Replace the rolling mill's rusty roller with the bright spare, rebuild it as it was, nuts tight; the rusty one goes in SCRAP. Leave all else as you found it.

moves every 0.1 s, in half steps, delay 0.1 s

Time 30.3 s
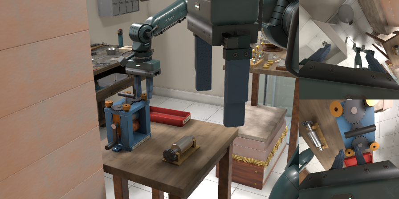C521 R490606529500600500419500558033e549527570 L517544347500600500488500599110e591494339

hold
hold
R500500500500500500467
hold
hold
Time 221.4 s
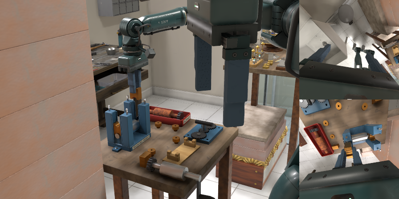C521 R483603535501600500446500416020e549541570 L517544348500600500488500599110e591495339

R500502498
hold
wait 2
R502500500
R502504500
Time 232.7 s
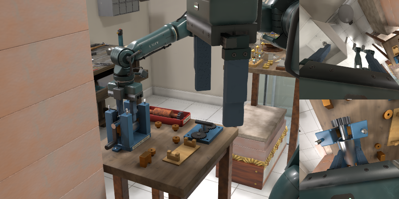C521 R475623522501600501585500447040e538548559 L517544348500600500488500599110e591495339

hold
R502500500500500500515
hold
hold
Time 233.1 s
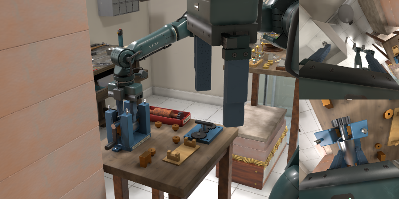C521 R475623522501600501585500447045e538549558 L517544348500600500488500599110e591495339

hold
R502488502
R502460500
R500430498
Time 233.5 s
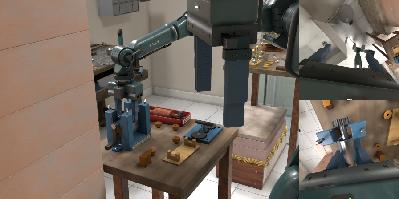C521 R475621522501600501584500447055e538548559 L517544348500600500488500599110e591495339

R501412496
R509408481
R516414460e497460495
R525434435
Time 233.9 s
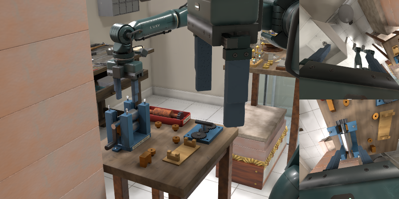C521 R477602519500600501584500446055e539541561 L517544348500600500488500599110e591495339

R533468414
R536500406
R535524410
R529550427498500500500
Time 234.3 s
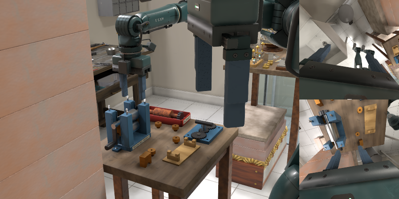C521 R484596501500600501585500447055e536537556 L517544347500600500488500599110e591494339

R520576446
R514594460
R514602462
R513590465e488538470
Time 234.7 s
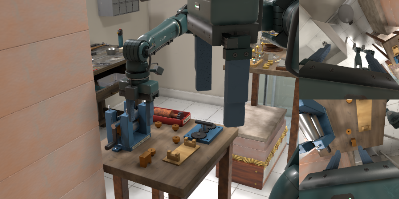C521 R488614489501600500585500447055e532544550 L517544348500600500488500599110e591494339

R512576471500500502500e492530475
R507552481e494520483
R503524490
hold
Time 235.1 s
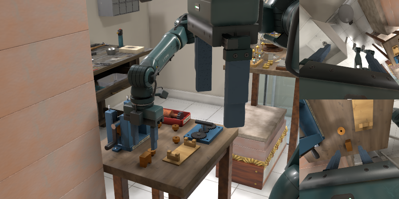C521 R490628483500600500585500447055e530551544 L517544347500600500488500599110e591494339

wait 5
R500500502
hold
R500502502
hold
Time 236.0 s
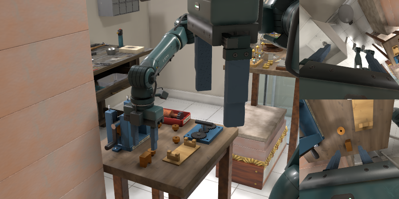C521 R490628483500600500585500447055e530551544 L517544348500600500488500599110e591494339

hold
R500518500500500500483
R500536500
R500542500
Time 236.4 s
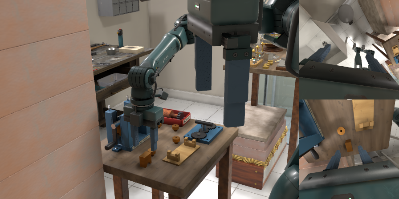C521 R490630483500600500584500446051e530552544 L517544348500600500488500599110e591494339

R498536500
R500522500
hold
hold
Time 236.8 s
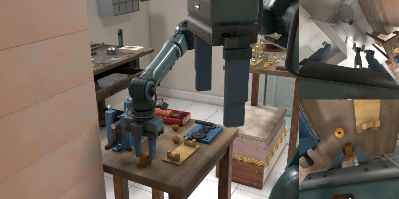C521 R490638483500600500585500447038e530556542 L517544348500600500488500599110e591494339

hold
R500498500500500500463
hold
R500500500
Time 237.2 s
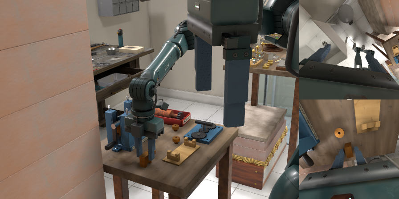C521 R490637483500600500585500447028e530556542 L517544348500600500488500599110e591494339

hold
hold
hold
R500486500
R498460502
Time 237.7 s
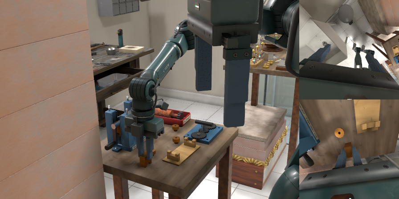C521 R490637483500600500585500447020e530556542 L517544348500600500488500599110e591494339

R491430509500512500500
R485410520500532500500
R475404533500558500500
R468408542498584500500
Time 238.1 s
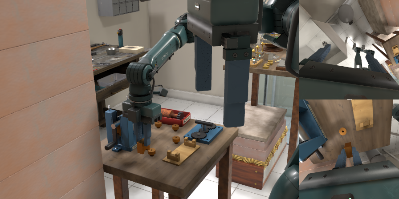C521 R489624486500600500578500437020e530550546 L517544347500600500488500599110e591494339

R463410549500602500500
R462414553500606500500e508460517
R457426559500602500500e506464513 Le500494500
R450438568500602500500e503472507
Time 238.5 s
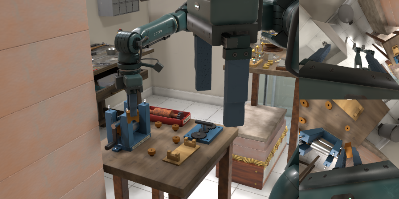C521 R482606495500600500526500404020e532541551 L517544348500600500488500599110e591494339

R450466566500590500500
R458504557500566500500
R472534538500538500500
R487548518500516500500
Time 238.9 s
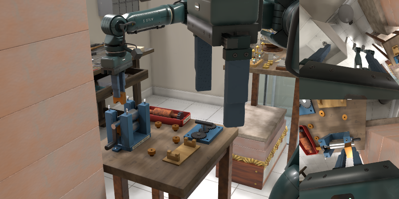C521 R470597510500600500453500412020e533538552 L517544348500600500488500599110e591494339

R497538504
R500516500
hold
hold
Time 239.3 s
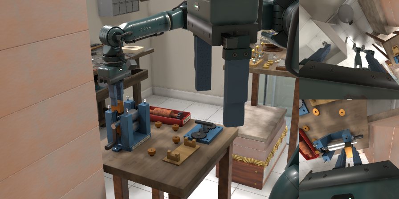C521 R469604513500600500446500416020e533541552 L517544348500600500488500599110e591494339

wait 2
R500502498502500500500
R500504498
R502506500
R502508500
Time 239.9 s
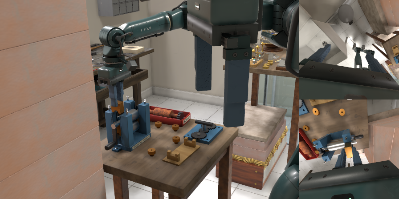C521 R469605512500600500446500416020e533542551 L517544348500600500488500599110e591494339

R500516500
R500520500
R500516502
hold
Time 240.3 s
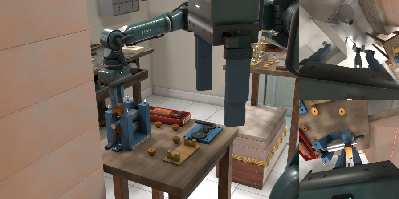C521 R469607512500600500446500416020e533542551 L517544347500600500488500599110e591494339

hold
R500534502
R500552502
R500562502
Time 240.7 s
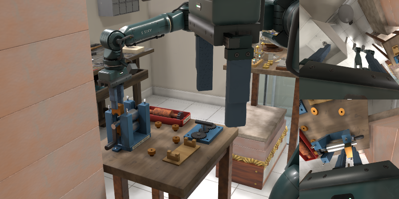C521 R469608512500600500446500416020e533543551 L518544347500600500488500599110e591494339

R500568502
R502562502
R502554502
hold
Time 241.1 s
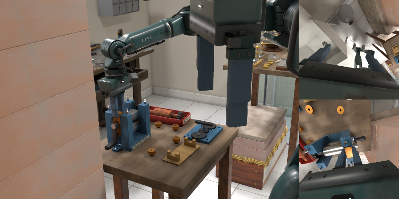C521 R469615512499600500446500416020e532546550 L518544347500600500488500599110e591494339

R500542502
hold
R500538502
R500520502
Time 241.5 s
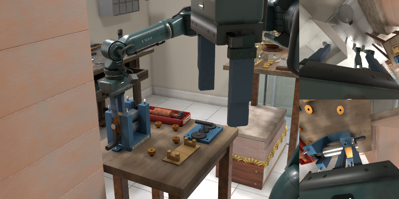C521 R469615512500600500446500416020e532547550 L518544347500600500488500599110e591494339

R502504502
R500500502
R500498500
hold
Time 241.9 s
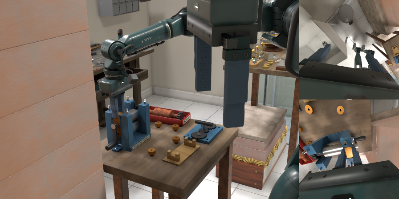C521 R469615512500600500446500416020e533546551 L517544347500600500488500599110e591494339

hold
R500500500502500500518
hold
hold
hold
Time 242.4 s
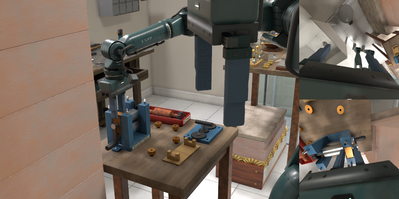C521 R469615512499600501446500416032e532546551 L517544348500600500488500599110e591494339

R500496502
R502472502
R505444509
R514432532500512500500
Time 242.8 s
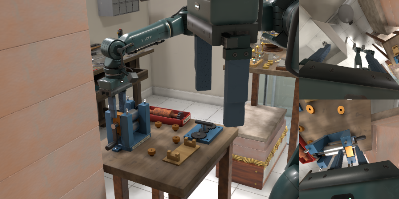C521 R469612513500600501446501416038e533545551 L517544348500600500488500599110e591494339

R524438558498530498500
R535460580498552500500
R539484592500570500500e555488564
R542506599500580500500e558496561
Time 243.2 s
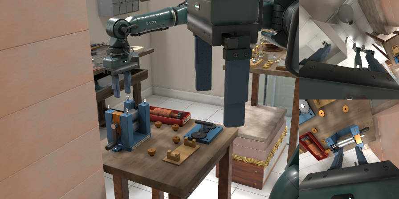C521 R474599524500600501429500430038e540540561 L517544347500600500488500599110e591494339

R541524595500582500500e557504555
R536548586500580500500
R530568573500580500500
R524586558498580500500
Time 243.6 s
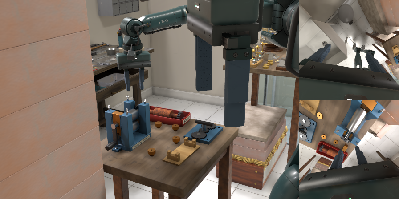C521 R483605545500600501401500484038e552540573 L517544348500600500488500599110e591494339

R518594545498578500500
R515584535500570500500
R512564528500554500500
R506536515500530500500
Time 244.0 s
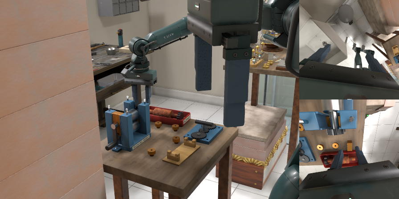C521 R487624556500600500409500542038e556546576 L517544348500600500488500599110e591494339

R501512504500510500500
hold
hold
hold
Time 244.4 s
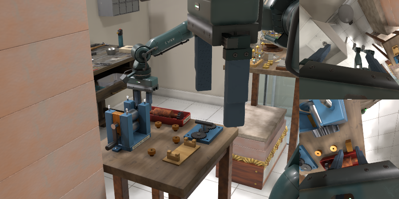C521 R488629558500600500416500554038e557548576 L517544347500600500488500599110e591494339

R500516500
R500536500
R500542500
R500536500
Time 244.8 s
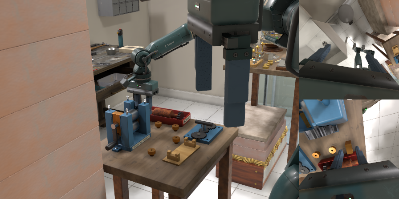C521 R488634558500600500416500554038e556549575 L517544348500600500488500599110e591494339

R500522500
hold
hold
R500500500
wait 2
R500500500500502500462
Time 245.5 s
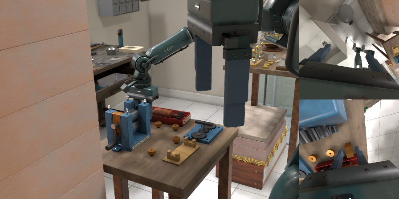C521 R488637558500600500416500554038e555551574 L517544348500600500488500599110e591494339

hold
hold
hold
hold
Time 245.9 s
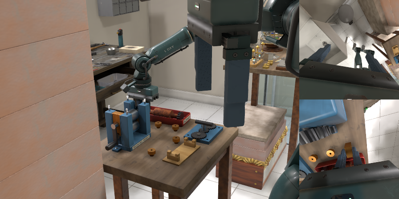C521 R488637558500600500416500555020e555551574 L517544348500600500488500599110e591494339

hold
R500486500
R500460500
R499430496500496500500
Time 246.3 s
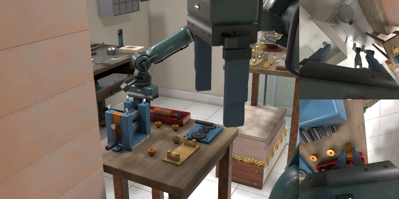C521 R488635558500600500416500555020e555551574 L517544348500600500488500599110e591494339

R497412492500488500500e510464512
R496410485500462500500
R495418475500424500500
R495428467500400500500
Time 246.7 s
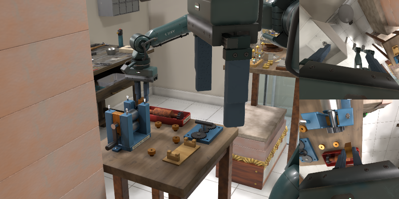C521 R487617555500600500406500535020e558544577 L517544348500600500488500599110e591494339

R492430458500394500500
R489438450500394500500
R486444443500392500500
R486460439500400500500e471484478 Le502500500
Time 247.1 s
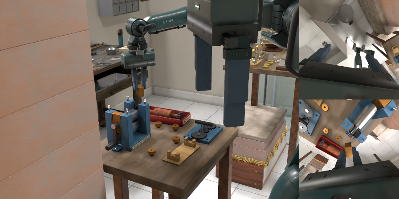C521 R485602546500600500411500455020e555541576 L517544348500600500488500599110e591494339

R486482439500418500500e469486475
R490510454500444500500
R495534477
R499536494500496500500
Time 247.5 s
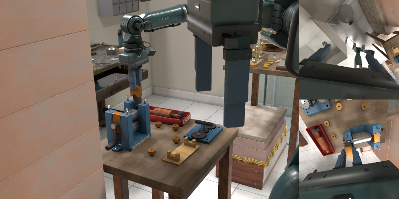C521 R483601534500600500446500416020e549539571 L517544347500600500488500599110e591494339

hold
R500502500500500502500
hold
hold
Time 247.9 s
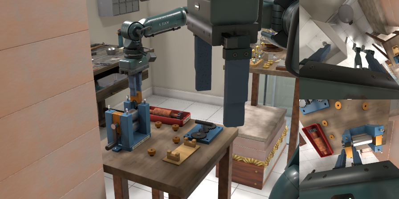C521 R483604534500600500446500416020e549540570 L517544348500600500488500599110e591494339

hold
R500500502
R500502502
R500506502
R500510500
R500516500
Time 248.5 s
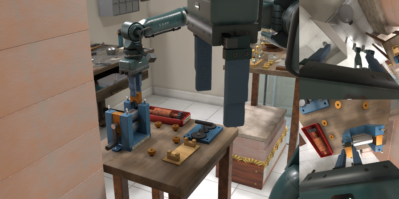C521 R483605535500600500446500416020e549541571 L517544348500600500488500599110e591494339

R500520500
R500516500
hold
R500514500
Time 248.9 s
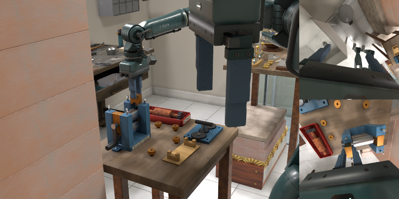C521 R483607534499600500446499416020e549541570 L517544347500600500488500599110e591494339

hold
R500518500
R500532500
R500548500
R500560502
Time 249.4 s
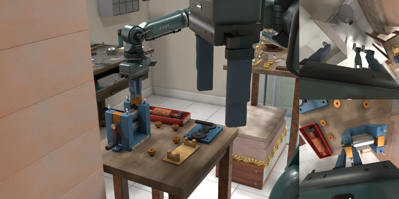C521 R483608534499600500446499416020e548542570 L518544347500600500488500599110e591494339

R500566502
R500558502
R500548502
R500540502
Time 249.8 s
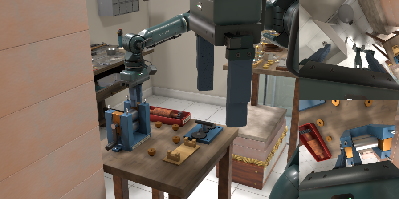C521 R483615534499600500446499416020e548544570 L518544347500600500488500599110e591494339

hold
hold
R500536502
R500520502
R500504502
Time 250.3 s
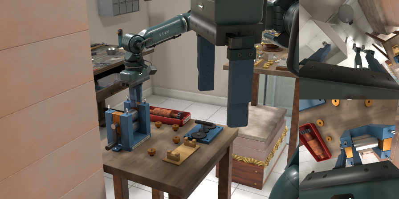C521 R483615534499600500446499416020e548545569 L518544347500600500488500599110e591494339

R500500500
R500498500
hold
hold
R500500500502500500518
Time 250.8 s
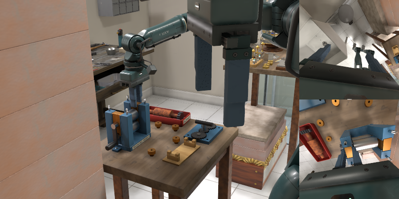C521 R483615534500600500446500416020e548544570 L517544348500600500488500599110e591494339

hold
hold
hold
R500498500
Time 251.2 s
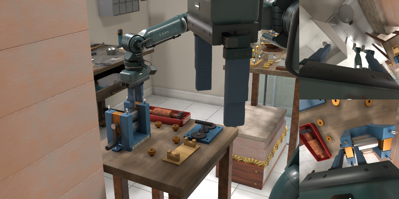C521 R483615534499600500446500416038e548544570 L517544348500600500488500599110e591494339

R500484500
R500474500
R500480500
R500494500
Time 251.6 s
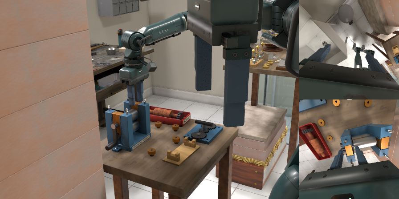C521 R483612534499600501446500416038e548543570 L517544348500600500488500599110e591494339

hold
hold
R516474500500480500540
R535450499500460500540
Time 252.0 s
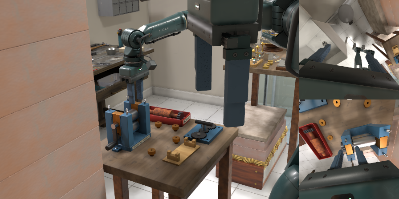C521 R483610534500600501448500415038e548543570 L517544348500600500488500599110e591494339

R557452496500448500540
R577474495500440498540
R589504497500436498540
R594532495500436500540
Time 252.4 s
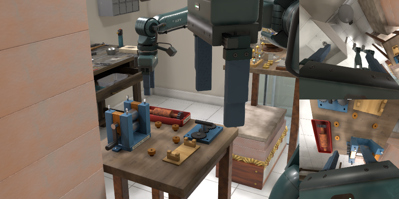C521 R497602534499600501487500401072e557540577 L517544347500600500488500599110e591494339

R592546495500436500534
R590550495500436498500
R590552495500436498500
R589552497500436498500
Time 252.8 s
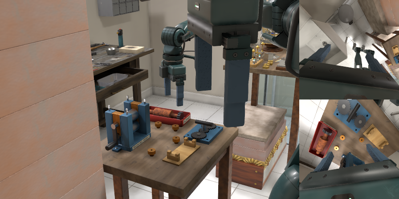C521 R518612532499600501537501407108e570542583 L517544348500600500488500599110e591494339

R587552496500436498500
R583554496500438498500
R567550497500448500500
R551544497500458500500
